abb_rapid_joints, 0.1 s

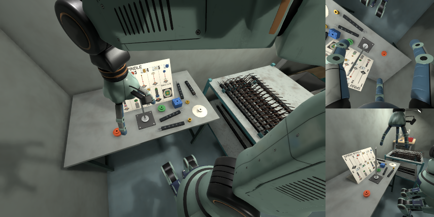R joints -36 -9 107 -6 74 -53, 288 190 398, 0 0 -100, 0 100 0, 142, tips 0 -82 147, 71 41 147, -71 41 147. Torso joints 192. Base. Camera 41 181 729, 51 -23 -83, -41 -91 0
MoveAbsJ [-35.8,-9.3,107.0,-6.4,73.7,-52.9], vmax, fine, tool0;
g_MoveTo 142.1;
Set_thumb [0.0,-81.8,146.7];
Set_index [70.7,40.8,146.7];
Set_middle [-70.7,40.8,146.7];
Set_torso [191.7];
Set_base [0.0,0.0,0.0];

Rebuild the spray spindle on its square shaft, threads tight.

MoveAbsJ [-35.8,-9.4,107.0,-6.4,73.8,-52.9], vmax, fine, tool0;
Set_base [22.4,31.4,-1.8];
